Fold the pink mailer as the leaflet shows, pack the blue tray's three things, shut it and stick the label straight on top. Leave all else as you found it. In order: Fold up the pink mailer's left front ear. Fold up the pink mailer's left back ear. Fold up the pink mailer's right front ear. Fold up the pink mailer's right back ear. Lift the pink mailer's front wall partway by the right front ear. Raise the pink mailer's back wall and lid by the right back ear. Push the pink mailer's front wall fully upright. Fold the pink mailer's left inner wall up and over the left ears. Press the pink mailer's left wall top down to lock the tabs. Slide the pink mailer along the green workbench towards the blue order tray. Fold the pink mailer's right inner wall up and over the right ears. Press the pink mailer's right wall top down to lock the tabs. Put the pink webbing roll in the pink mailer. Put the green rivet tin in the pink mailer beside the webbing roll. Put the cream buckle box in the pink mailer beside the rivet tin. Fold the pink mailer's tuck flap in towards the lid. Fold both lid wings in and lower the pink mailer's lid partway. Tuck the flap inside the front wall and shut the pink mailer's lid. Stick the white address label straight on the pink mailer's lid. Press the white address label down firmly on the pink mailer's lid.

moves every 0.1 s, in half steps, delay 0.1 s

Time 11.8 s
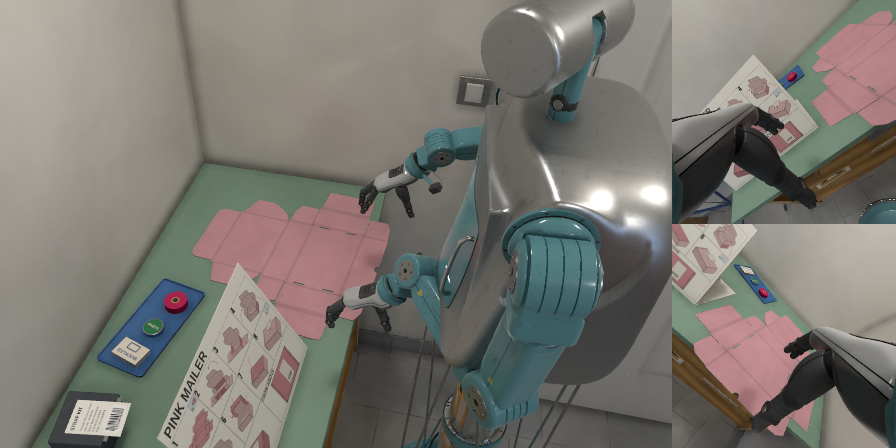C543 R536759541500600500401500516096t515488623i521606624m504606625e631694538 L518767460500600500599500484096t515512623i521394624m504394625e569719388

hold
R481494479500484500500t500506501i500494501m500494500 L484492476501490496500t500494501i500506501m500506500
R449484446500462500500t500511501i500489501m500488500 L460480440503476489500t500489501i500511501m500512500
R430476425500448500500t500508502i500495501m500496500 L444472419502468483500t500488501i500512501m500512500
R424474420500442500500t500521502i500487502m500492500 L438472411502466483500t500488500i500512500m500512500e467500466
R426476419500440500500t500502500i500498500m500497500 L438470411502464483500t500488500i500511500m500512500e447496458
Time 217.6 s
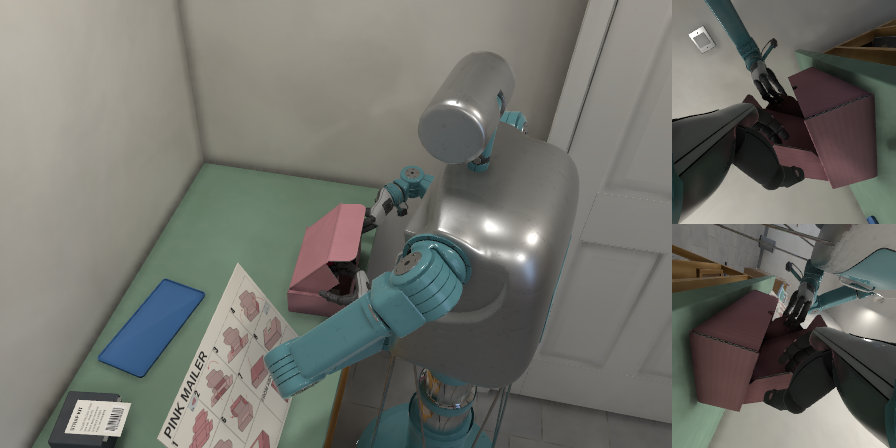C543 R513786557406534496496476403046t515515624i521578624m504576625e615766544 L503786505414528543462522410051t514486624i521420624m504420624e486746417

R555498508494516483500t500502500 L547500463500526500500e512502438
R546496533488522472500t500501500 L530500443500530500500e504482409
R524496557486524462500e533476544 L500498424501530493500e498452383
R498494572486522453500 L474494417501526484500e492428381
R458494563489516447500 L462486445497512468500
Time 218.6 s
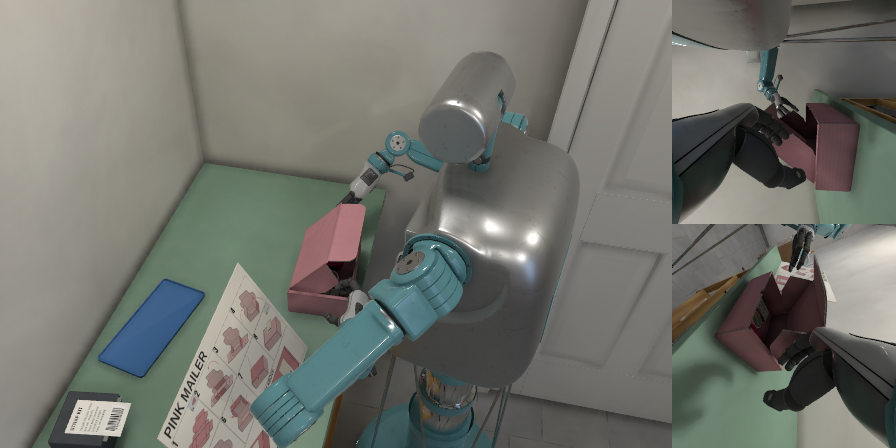C543 R509786575454588513454488412045t515517624i521577625m504577625e606757571 L504782486447559561455541421051t515486625i521420625m504420625e484726384

R394504490493480454500 L460478500493492445500
R398506475489474461500 L460480500492490448500
R412508468488474470500 L464480500493492454500
R430512463488478479500 L469484500495494458500
R445516461486482485500 L470482504494492461500
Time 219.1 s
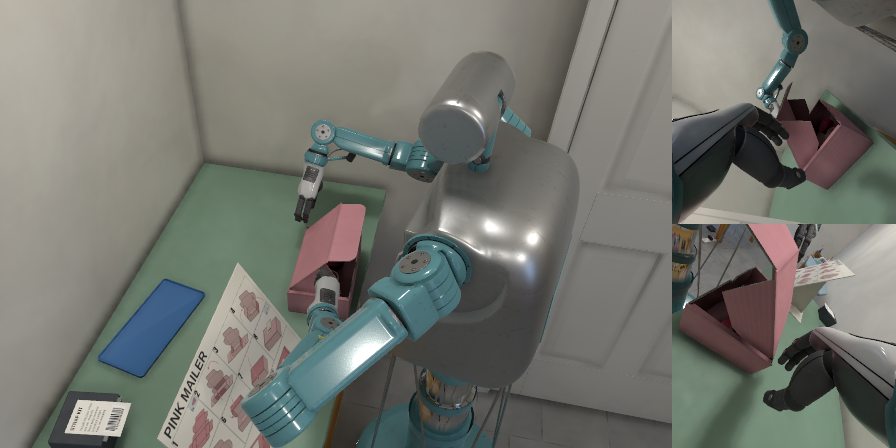C543 R482789570493600500470498405045t515517624i521577625m504577625e554743574 L494777486480582553487551415051t515486625i521420625m504420625e483714378

R463522444479488495500 L478470522490488467500
R482532428470494504500 L483456542486484471500e444434563
R493540419466496508500 L492444560479480481500e431410599
R495542413462498510500 L501436573473476491500
R497530435472498507500 L505432578470476495500
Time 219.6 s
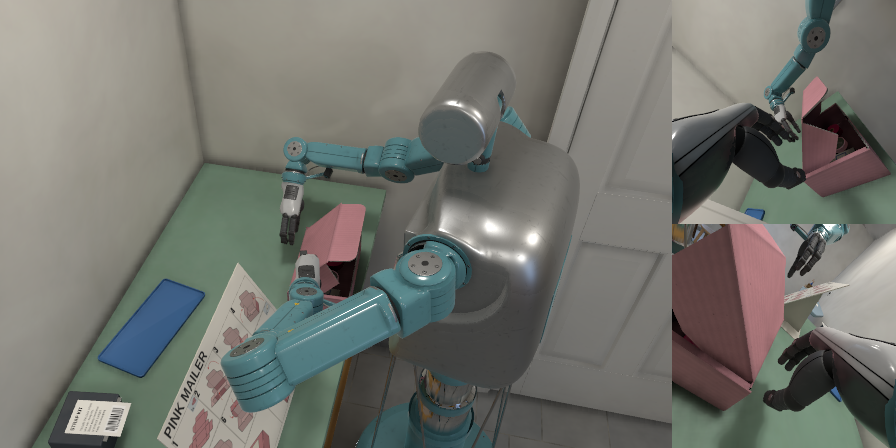C543 R476796554496598479479478405045t515517624i521577625m504577625e544740566 L490767494496590543510544411051t515486625i521420625m504420625e473702390

R497512472 L507432577470476497500
R500500496498500501500 L508450556479482497500
L505478524
hold
L498500496500500500500
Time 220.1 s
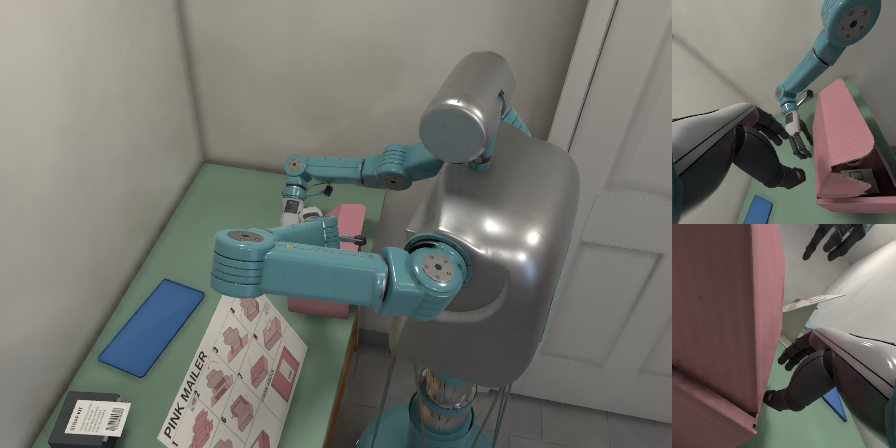C543 R476799545493594467481466408045t515517624i521577625m504577625e543742562 L491754509494597523527524407051t515486625i521420625m504420625e467678419

L500502500
hold
hold
hold
R499500503 L498500501 B499500501
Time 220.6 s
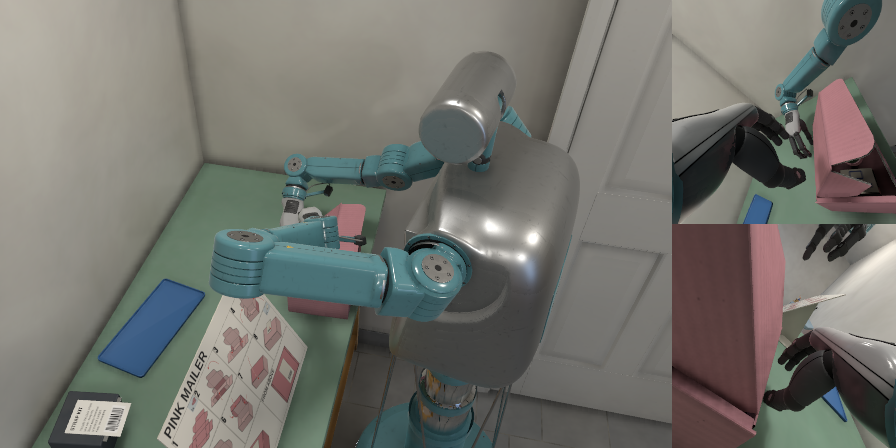C543 R475799545493594467481466408045t515517624i521577625m504577625e543742562 L491754508494597523527524407051t515486625i521420625m504420625e467679419

R500502504500502500500 L497500504500502500500 B498498503
R500500504 L497500504e501494502 B498497506
R499500507500504500500 L495500504500504500500e503490505 B497496508
R497500508500504500500e501496502 L492500506500504500500e501492502 B496495509
R497498508500504500500 L492498506500504500500 B496494511
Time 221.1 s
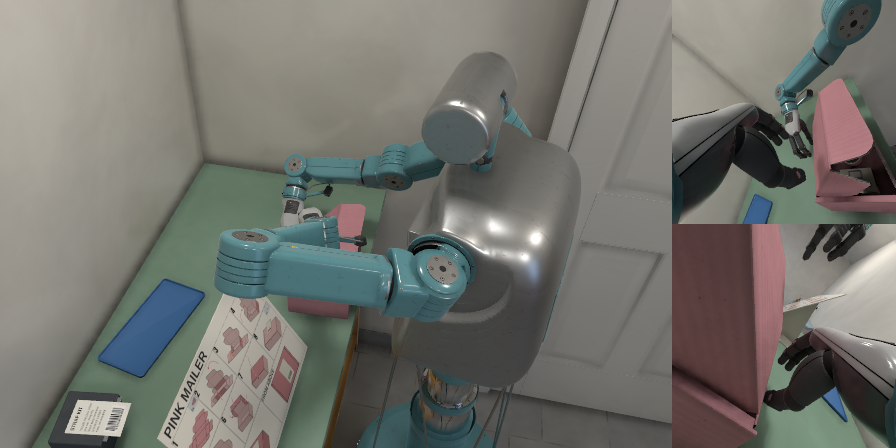C543 R475800545493594467480466408045t515517624i521577625m504577625e543741562 L491754508494597523527524407051t515486625i521420625m504420625e469677418

R501502511500506500500 L492500506500506500500 B495493513
R497500512500506500500 L489500509500506500500 B494492515
R497500512500506500500 L489500509500506500500 B493491516
R497498514500508500500 L488500512500508500500 B493490518
R498500516500508500500 L486500512500508500500 B492489519
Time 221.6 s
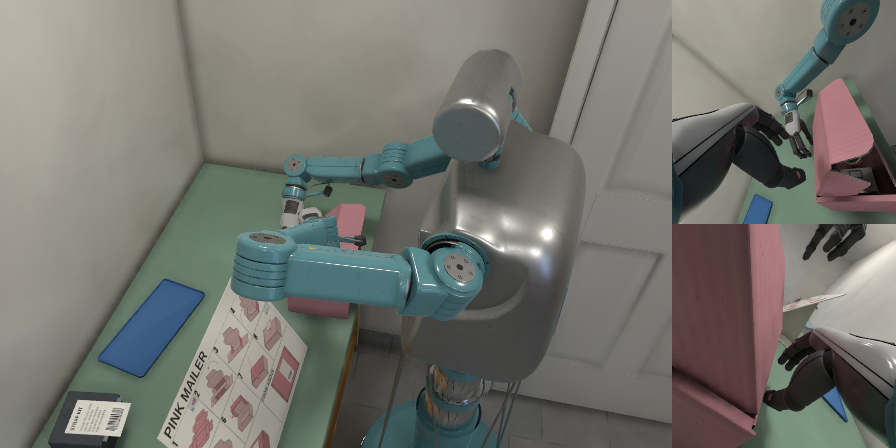C543 R475799544493594467481466408045t515517624i521577625m504577625e543742564 L491754508494597523527524407051t515486625i521420625m504420625e479676415

R496502517500508500500 L485500512500508500500 B492489520
R496500519500510500500 L485498512500508500500 B492488521
R498500518501510502500 L483500512500508500500 B491488522
R498500518500510500500 L484500514501510502500 B491488523
R497500518500510500500 L486500515501510502500 B491487523
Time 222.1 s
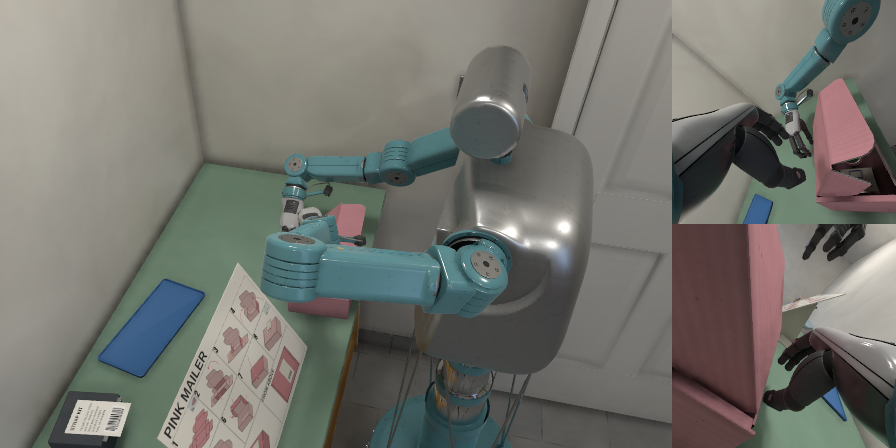C543 R475799545493594467480466408045t515517624i521577625m504577625e545743567 L491754508494597523527524407051t515486625i521420625m504420625e489675414

R495500518500510500500 L483500513500510500500 B491487524
R495502520500510500500 L483500515500510500500 B491487524
R497500519500508500500 L483500515500508500500 B491487523
R498500517500508500500 L482500513500508500500 B491487522
R498500517500510500500 L484500512500510500500 B491488522
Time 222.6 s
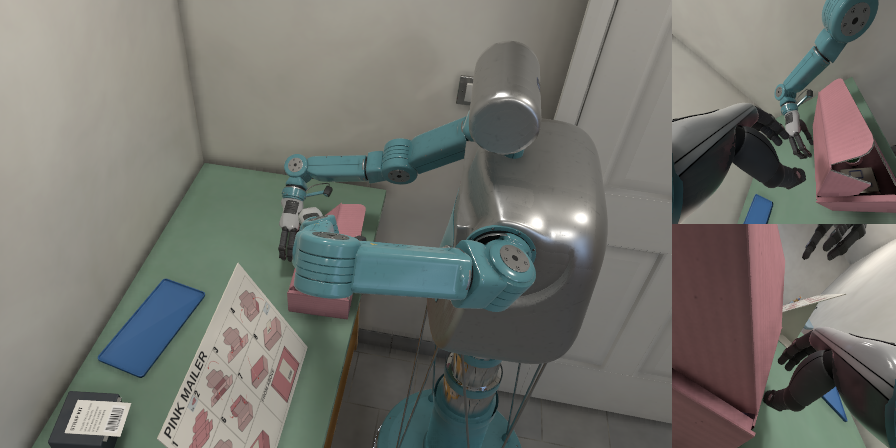C543 R475799544493594467481466408045t515517624i521577625m504577625e546744571 L491754508493597523527524407051t515486625i521420625m504420625e504673415

R496500519500510500500 L484500513500510500500 B491488522
R495500517500508502500 L484500513500508500500 B491489521
R496500515500508500500 L486500513500508500500 B492489520
R498500514500508500500 L487500510500508500500 B493490519
R498500514500508500500 L487500510500506500500 B493490518
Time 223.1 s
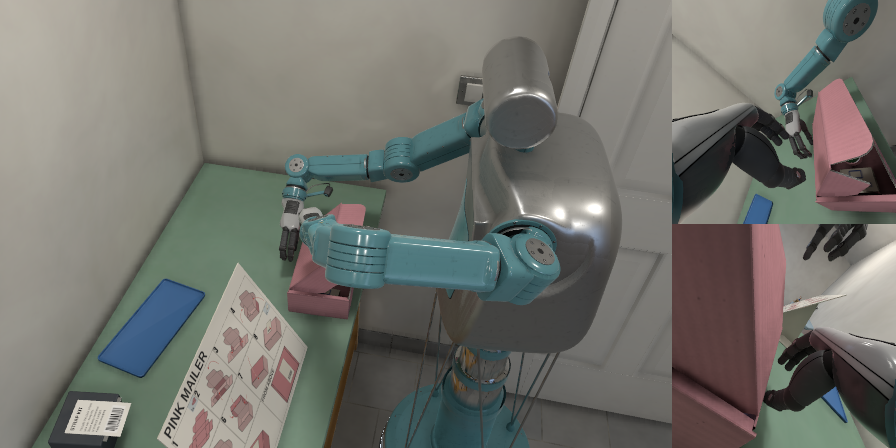C543 R476799544493594467481466408045t515517624i521577625m504577625e547745574 L491754508493597523526524407051t515486625i521420625m504420625e513671418

R498500512500506500500 L489500509500506500500 B493491516
R497500512500506500500 L491500509500506500500 B494492514
R497500510500506500500 L491500507500504500500 B495493513
R497500508500504500500 L490500505500504500500 B496494511
R498500506500504500500 L492500505 B497495509
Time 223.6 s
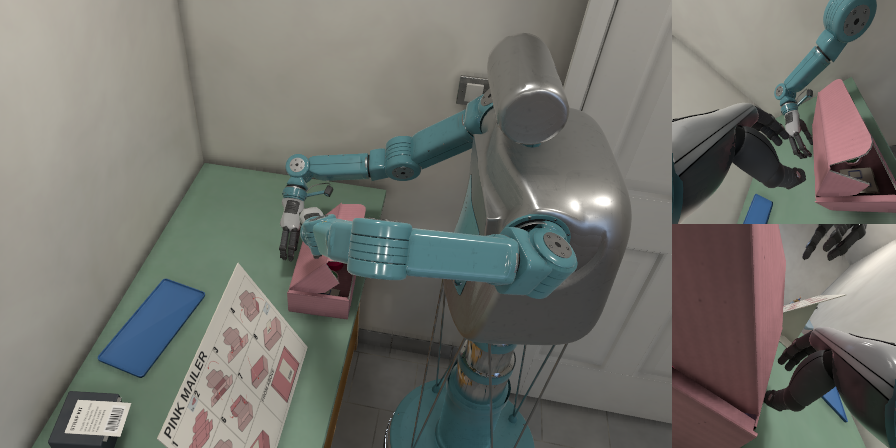C543 R476799544493594467481466408045t515517624i521577625m504577625e548746577 L491754508493597523527524407051t515486625i521420625m504420625e521671421

R500500504 L494500504500502500500 B497497507
R500502504 L496500502500502500500 B498498505
L498500500
hold
hold
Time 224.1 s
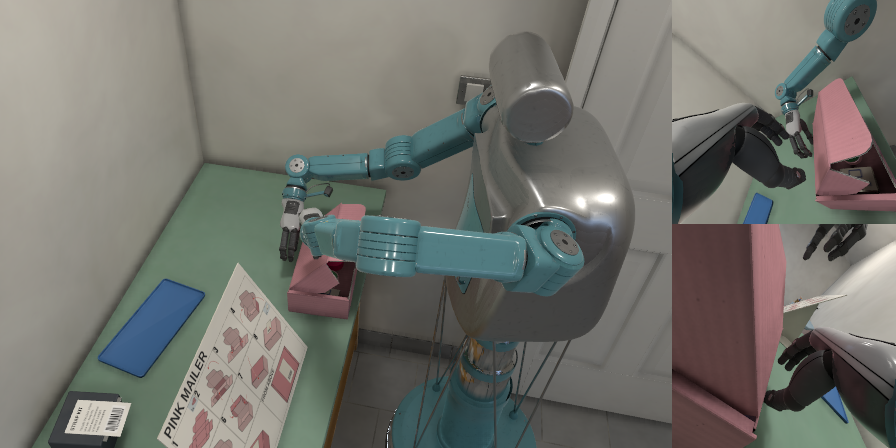C543 R476799544493594467481466408045t515517624i521577625m504577625e548746577 L491754508493597523527524407051t515486625i521420625m504420625e524671422

hold
R500500502 L513496523502478502500
R498500504500502500500 L525494547502456502500
L531494552502446502500
L531492552502444504500e486528537
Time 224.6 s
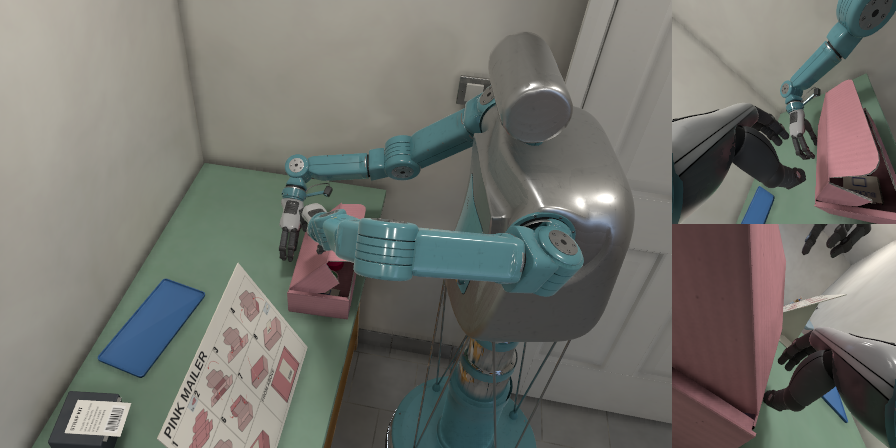C543 R475799544493594467481466408045t515517624i521577625m504577625e548746577 L493754513489597522541525412051t515486625i521420625m504420625e523673423

L531492550502444504500e485532557
L531490550502446504500e488540571
L531492548502446504500
L529492548502444504500
L529492550502444504500e508542608
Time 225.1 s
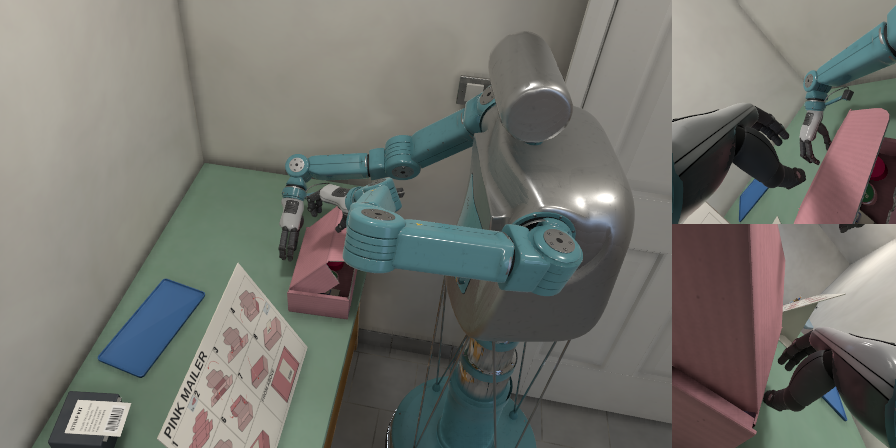C543 R475799545493594467480466408045t515517624i521577625m504577625e548746578 L501751526477596516578528444051t515486625i521420625m504420625e519682439

R500502500 L529494550502446504500e513562599
R506516496500498500500 L526512541500456504500e519572585
R510528491500496500500 L520528529500468504500e522570567
R514526491 L513538513500482502500e516564535
R512512493 L510542503e509558510
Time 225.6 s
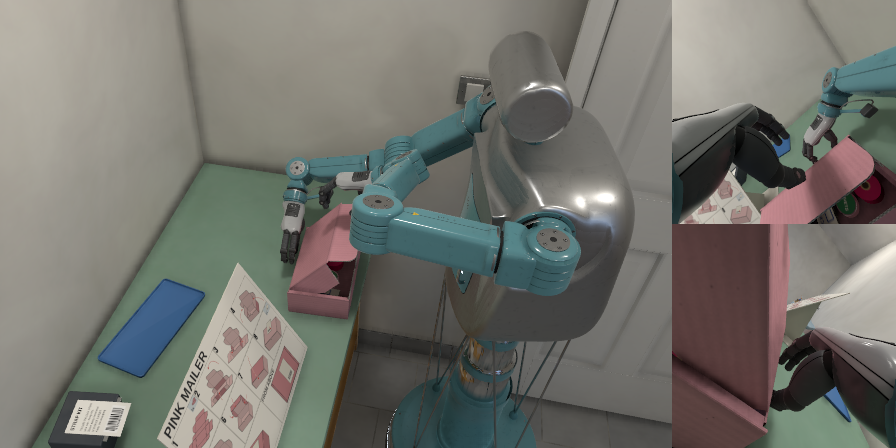C543 R476803544494594467482466408045t515517624i521577625m504577625e547746577 L508753537470595506594531482051t515486625i521420625m504420625e523697463

R508504498 L514544497e508556500
L516544497500500502500e510558495
L512544497e512556495
L508546498500500502500e512556493
Ri499500500 L502546498e514554493
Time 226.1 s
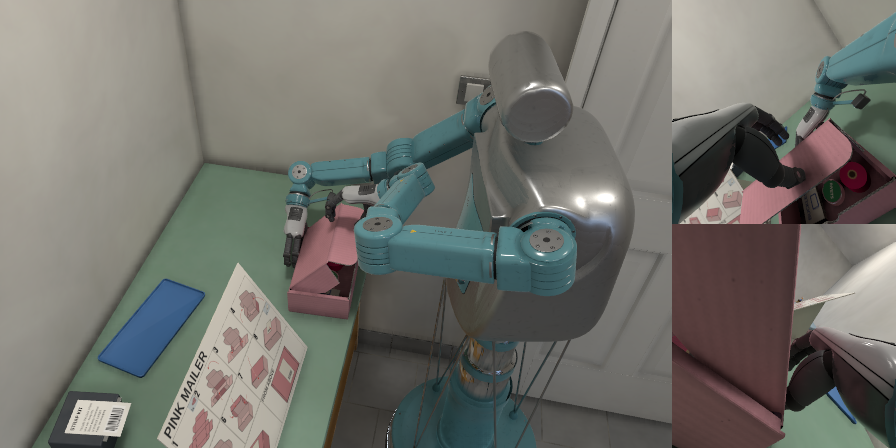C543 R478804543494594467482466408045t515517624i521577625m504577625e549747577 L511764537469595505594531485050t515486625i521420625m504420625e525713463

L496546500500500502500e516552491
L490542503e518548491
L488540503502500504500e518544491
Ri501500500 L484536501t500500499e518540491
L484534501500500504500e518538491
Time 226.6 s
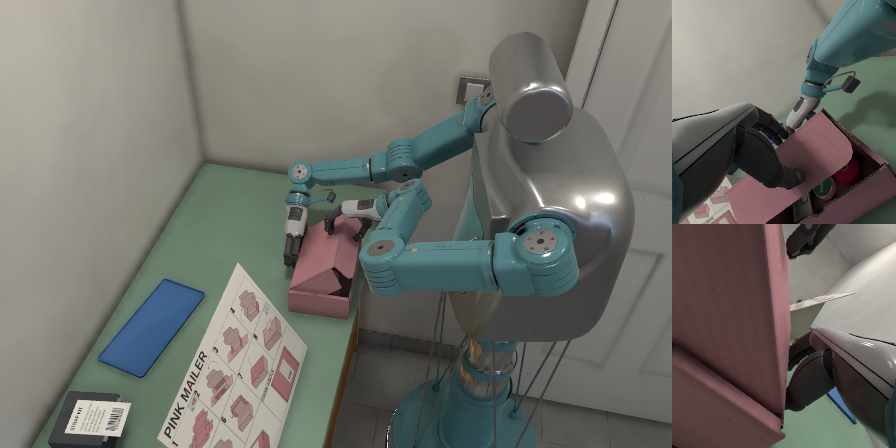C543 R478804543494594467482466408045t515517624i520577625m504577625e549748577 L510776538468595505593533485052t515487625i521420625m504420625e530726462

L490530501500500508500e518534495
L498526500503500512500t500497500e516530497
L500516498e510518497
Lt500496500
Lt500496500
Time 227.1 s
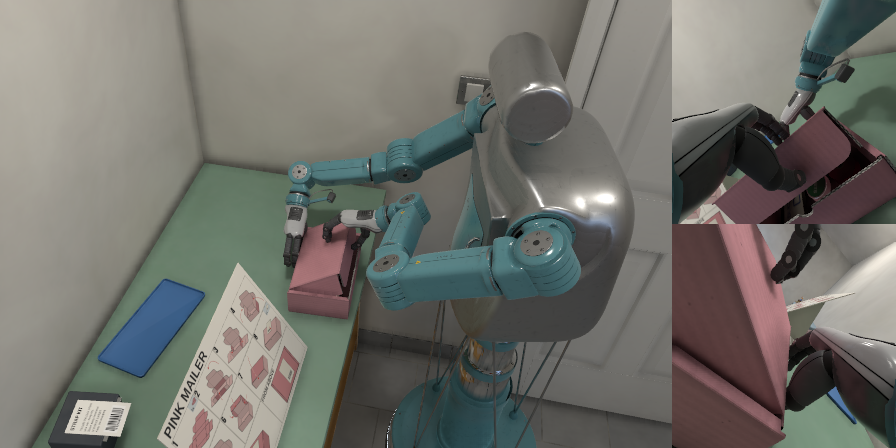C543 R478804543494594467482466408045t515517624i521577625m504577625e549748577 L509782538463593506591538486053t515488624i521420625m504420625e534734461

Lt500495501
L498504500500500502500
L502512500500500506500t500495501
L506522500503500510500e518524501
Rt500501500 L510528497503500514500e526536499
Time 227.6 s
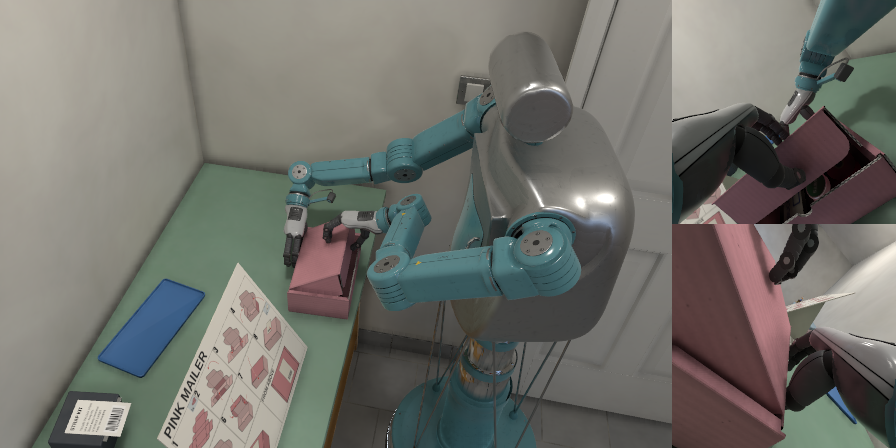C543 R478804543494594467482466408045t515517624i521577625m504577625e549748577 L509783538461592506591539486051t515486625i521420625m504420625e534735461

L510528497e530538496
L516514499498500494500e522530493
Ri500500501 L518498501497498474500e514520491
L516498501494500464500t501496499e512518491
R500500500 L508504500494500462500t501493499i500505500e514516493
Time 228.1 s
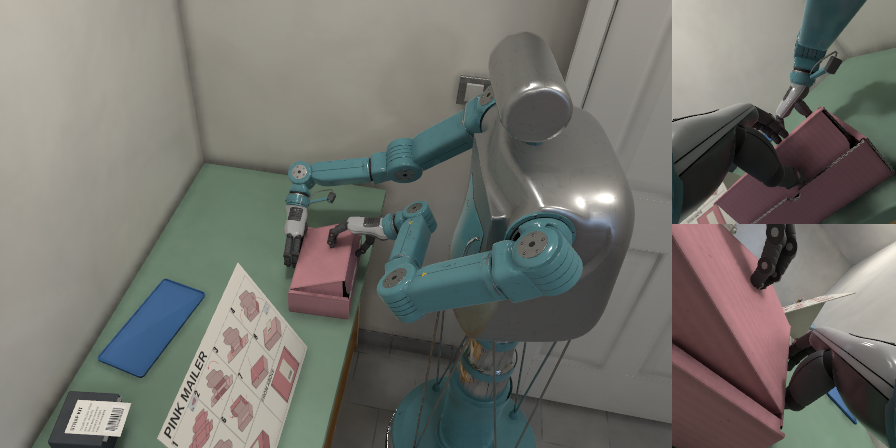C543 R478804543494594467482466408045t515517624i521577626m504577625e549748577 L513787538466594505593534486053t515486625i521418625m504417625e541744459

Rt500499500i500500499 L504510500494500462500m500503500
L502512500494500462500
L502512500496500464500t500495500i500505500m500505500
L502512500496500470500t500495499i500506499m500506499e490488505
L502514500497500478500i500504500e486484505
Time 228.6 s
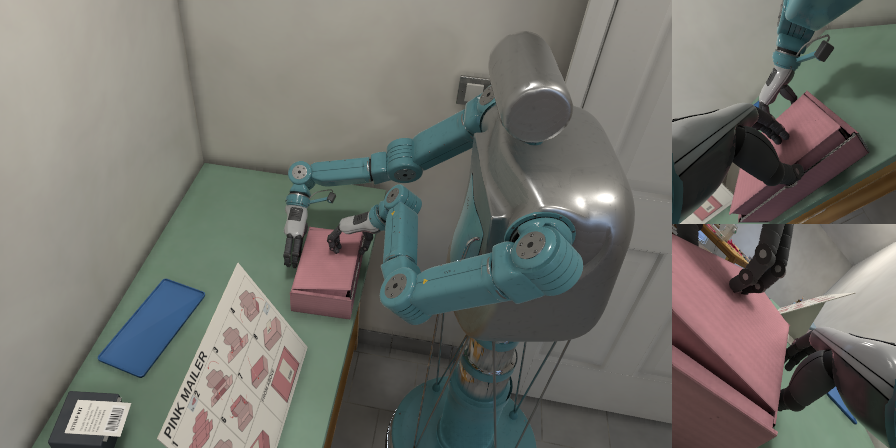C543 R478804543494594467482466408045t515517624i521577625m504577625e549747576 L515789537496600501599504485045t516480624i521422625m504418625e542744459

L500514500497500486500t499507500i500497500m500501500e488488503
L500512500t499510501i500494501m500498501e496494502
L500508500
Li500494500
L498504500
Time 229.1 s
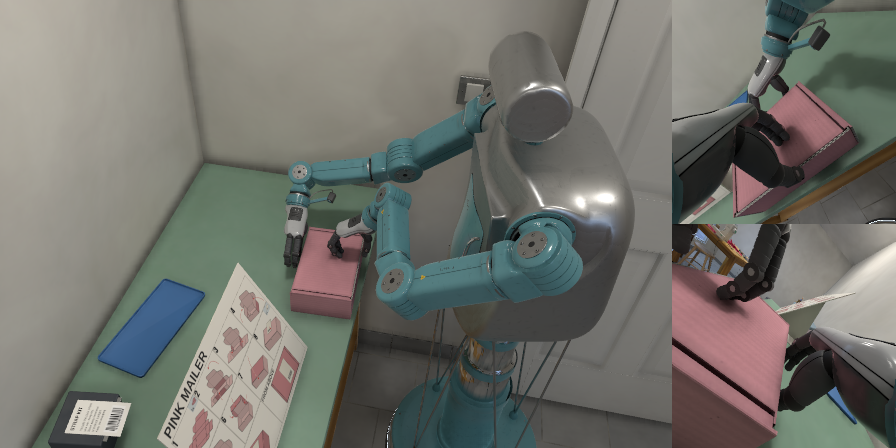C543 R478804543494594467482466408045t515517624i521577625m504577625e549747576 L516792537507600499599493485049t515485624i521422626m504421625e540742460

hold
hold
hold
Rt500497500i499504501m500496498 Li501498501m500498500
Rt500488501i498514502m500480487
Rt500479501i496520501m501472471 Li501499501
